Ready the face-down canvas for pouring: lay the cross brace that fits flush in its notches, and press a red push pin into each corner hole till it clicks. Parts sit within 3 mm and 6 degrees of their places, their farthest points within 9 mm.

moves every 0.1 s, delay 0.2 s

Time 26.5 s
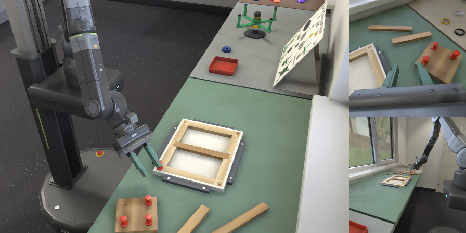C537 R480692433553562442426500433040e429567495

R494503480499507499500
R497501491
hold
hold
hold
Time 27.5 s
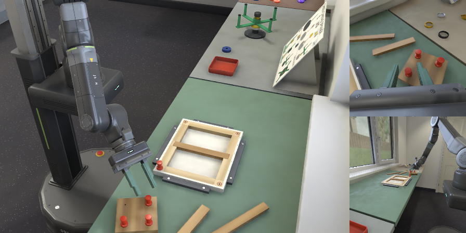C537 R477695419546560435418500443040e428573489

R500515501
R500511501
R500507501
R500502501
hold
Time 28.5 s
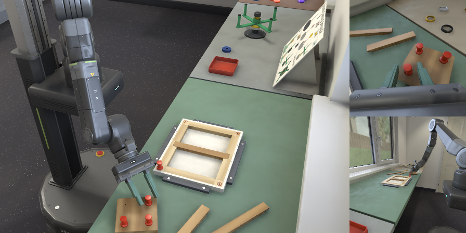C537 R478704418545560434417500444040e430580482

hold
hold
hold
hold
R500495501
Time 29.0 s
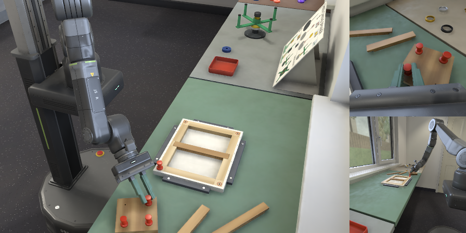C537 R478704418545560434417500444016e430580482

R500490502
R501482503500499500500
R505477506500498500500
R515476516500496500500
R525479528500493500500
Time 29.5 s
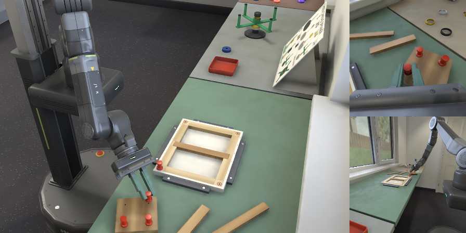C537 R478698419546560434418500443016e429577485

R533486536500490500500
R536494540500489500500
R538499541500488500500
R538501542500488500500
R538502542500488499500
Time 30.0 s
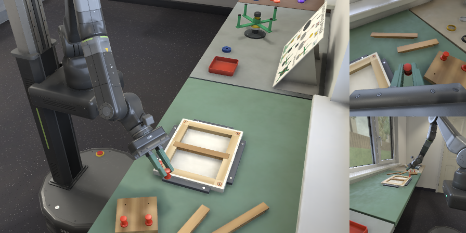C537 R494691435555560442427500431016e435569495

R538503542500488499500
R538503541500487500500
R538502542500487500500
R537502542500488500500
R536503542500488500500
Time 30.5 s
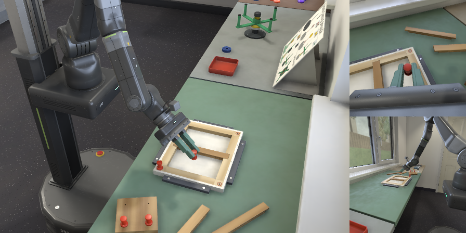C537 R514693456566560456445499417016e447569501

R537503542500488500500
R536504541500488500500
R532505538500489500500
R528505533500490499500
R520505524501493499500
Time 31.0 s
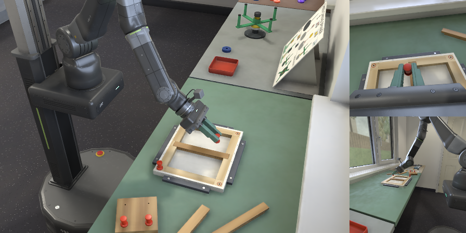C537 R534695478574560471464499407016e459571509

R512505515501496500500
R506503507500498500500
hold
R499499501
hold
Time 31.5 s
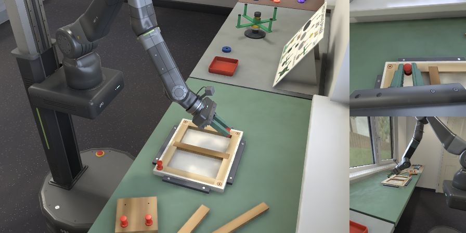C537 R542698487577560478473500404016e466574513

hold
hold
hold
R499499500
hold
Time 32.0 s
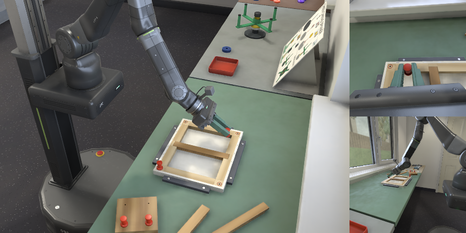C537 R542698487577560478473500404016e466574513

hold
hold
R507500508
R515502516
R522504522
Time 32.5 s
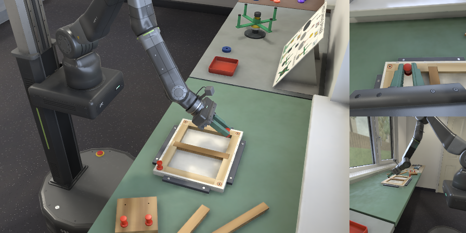C537 R543698488577560478472500404016e466574513

R523505523
R519506519
R512506514
R505505507
R501504503
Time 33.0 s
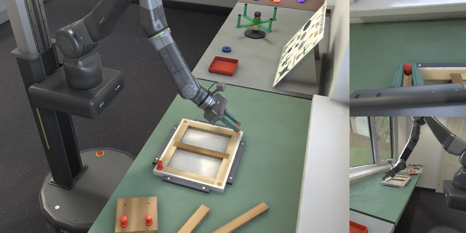C537 R553700497577560478472500404016e473577517

R500504500
R499505500
R499507500
R499510501
R499512501
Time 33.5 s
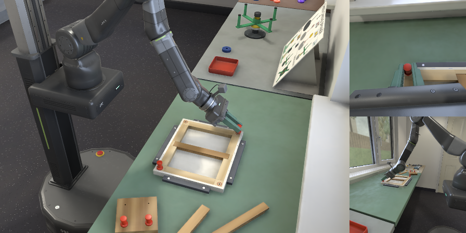C537 R554703498577560478473500404016e475580517

R499513501
hold
hold
hold
R499505501
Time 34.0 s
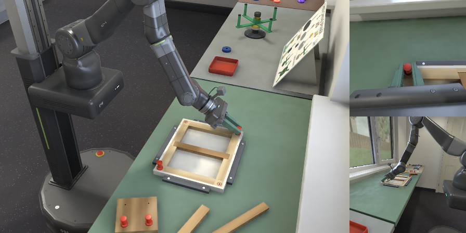C537 R554705498578558478473500404016e477582516

R499502501501500502524
R499501501
hold
hold
R499499501500500501500
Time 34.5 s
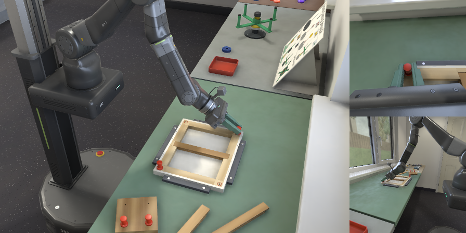C537 R554705498577559478473500404022e476582516

hold
hold
hold
R500495500
R499489500
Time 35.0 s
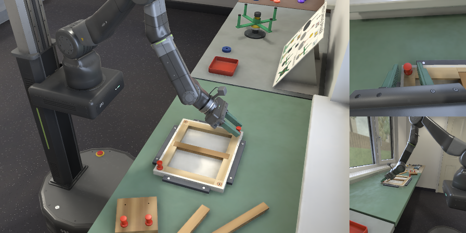C537 R553705498577560478473500404040e476582516

R498481499
R494477495500501500500
R485477483500502500500
R475480471500503500500
R469486462500504500500
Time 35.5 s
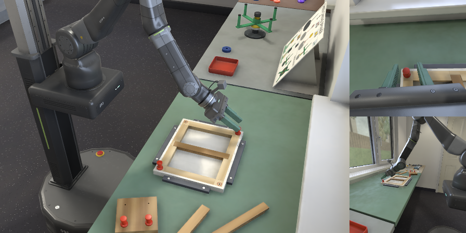C537 R552697496577560477472500404040e473576518

R466492458500506500500
R464497457500507500500
R463498457500507500500
R464498457500507500500
R464498456499507500500
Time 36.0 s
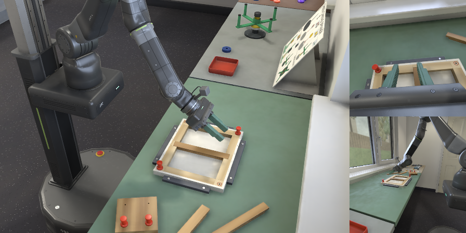C537 R535692475574560470463500407040e460570512

R464499456499507500500
R464499457500507500500
R464498457500507501500
R464498457500507501500
R464498458499507500500
